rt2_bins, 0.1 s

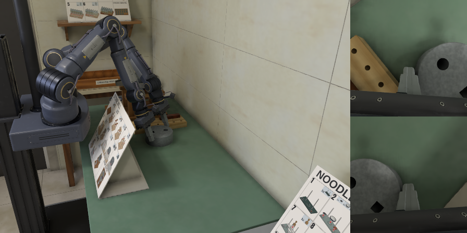R 444 -158 51, 24 -24 -94, -69 -72 0, 0. L 562 -34 51, 25 -24 -94, -69 -73 0, 0. Base. Camera 118 -1372 726, 32 86 -41, 94 -34 1

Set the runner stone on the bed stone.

0 128 128 126 128 128 128 255 128 128 126 128 128 128 254 128 128 128
